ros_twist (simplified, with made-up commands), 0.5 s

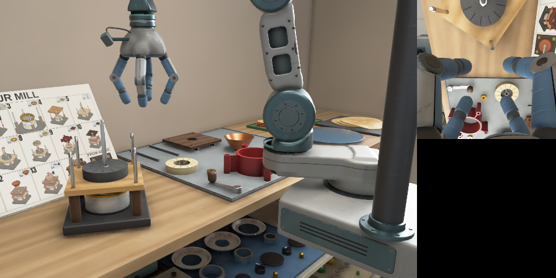R 479 281 261, 0 1 -100, 72 -69 0, 66, tips 0 -41 157, 44 0 158, 0 44 158, -44 0 158. Base. Camera -265 817 397, 68 -69 -26, -71 -70 0

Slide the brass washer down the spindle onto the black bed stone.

twist: {linear: {x: 0.013, y: -0.226, z: -0.063}, angular: {x: 0.01, y: 0.00, z: -0.04}}
gripper: {position: 0.038}
thumb: {thumb_x: 0.000, thumb_y: 0.023, thumb_z: -0.003}
index: {index_x: -0.031, index_y: 0.000, index_z: -0.006}
middle: {middle_x: 0.000, middle_y: -0.029, middle_z: -0.006}
ring: {ring_x: 0.029, ring_y: 0.000, ring_z: -0.006}
cmd_vel: {linear: {x: 0.000, y: 0.000}, angular: {z: 0.000}}
